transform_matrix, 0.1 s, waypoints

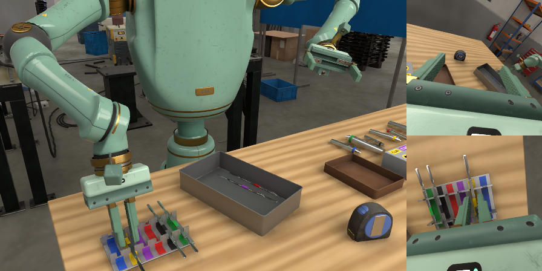R 579 -304 880, 32 6 -95, 18 -98 0, 13. L 383 268 1090, 88 -45 -14, -41 -88 24, 110. Camera 1068 -336 1289, -86 31 -41, 34 94 0
right matrix: 0.932 0.180 0.315 0.579 0.171 -0.984 0.056 -0.304 0.320 0.002 -0.947 0.880; gripper: 0.013
left matrix: 0.229 -0.410 0.883 0.383 0.158 -0.879 -0.450 0.268 0.961 0.242 -0.136 1.090; gripper: 0.110

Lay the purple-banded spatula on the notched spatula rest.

right matrix: 0.931 0.180 0.317 0.579 0.171 -0.984 0.056 -0.302 0.322 0.002 -0.947 0.902
left matrix: 0.228 -0.410 0.883 0.383 0.158 -0.879 -0.450 0.267 0.961 0.242 -0.136 1.090
